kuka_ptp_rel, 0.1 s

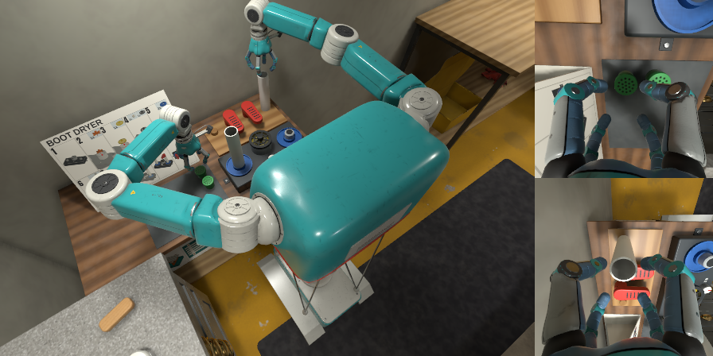R joints 95 24 -63 38 85 -100 -101, 614 -139 226, 0 0 -100, -70 71 0, 60, tips 0 -37 123, 37 0 123, 0 37 123, -37 0 123. L joints 75 62 -72 104 -91 84 -78, 464 259 106, 0 0 -100, -71 -71 0, 57, tips 0 35 122, 36 0 123, 0 -35 123, -36 0 123. Torso joints 423. Base. Camera -196 328 914, 47 -25 -85, -55 -83 -6

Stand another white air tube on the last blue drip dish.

R: PTP_REL {A1 -0.02, A2 0.02, A3 0.00, A4 -0.03, A5 0.00, A6 0.01, A7 -0.05}
R: GRIP(60.1)
L: PTP_REL {A1 -0.78, A2 -0.51, A3 -0.43, A4 -0.40, A5 -0.88, A6 -0.78, A7 -0.04}
